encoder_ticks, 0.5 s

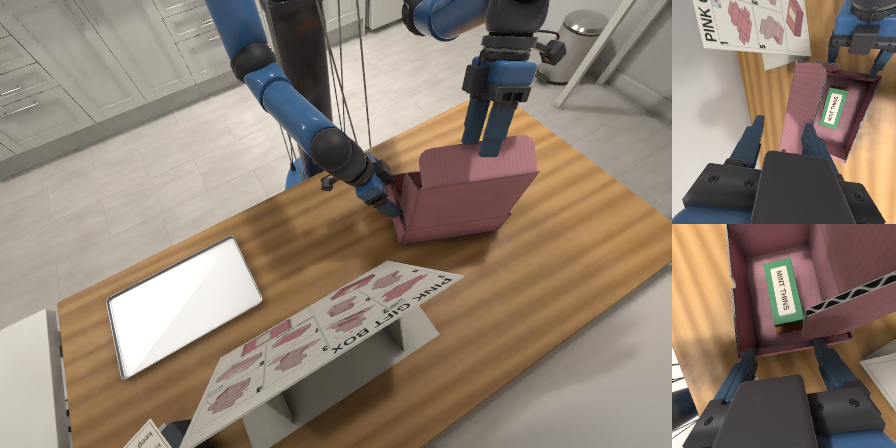R joints -5 3 93 31 -81 -65, 501 -67 85, 21 53 -82, 93 -37 0, 80. L joints -16 25 104 11 -103 -92, 596 22 294, 37 -29 -88, -83 32 -46, 53. Torso joints 786. Base. Camera 811 -344 692, -45 19 -87, 49 87 -6
1996,2087,3103,2406,1127,1313,80,1862,2331,3237,2168,879,1000,53,786,0,0,2048

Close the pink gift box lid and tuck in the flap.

1989,2096,3068,2393,1134,1313,80,1868,2293,3256,2171,894,993,53,784,0,0,2048
